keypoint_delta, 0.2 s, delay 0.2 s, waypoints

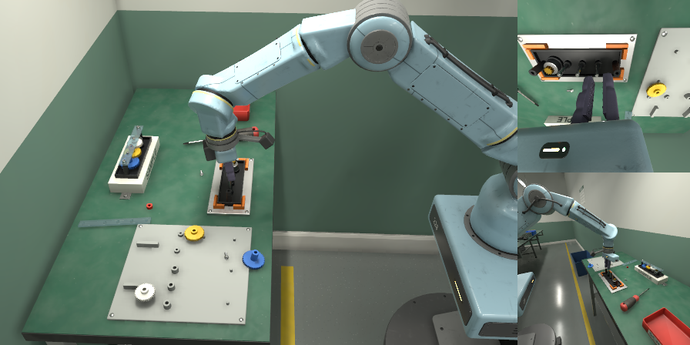R -61 667 783, 13 99 1, 17 -1 -99, 14. Base. Camera 741, 0 65 76, 100 0 0

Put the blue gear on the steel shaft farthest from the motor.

R537500432492505484449499471 B500500500
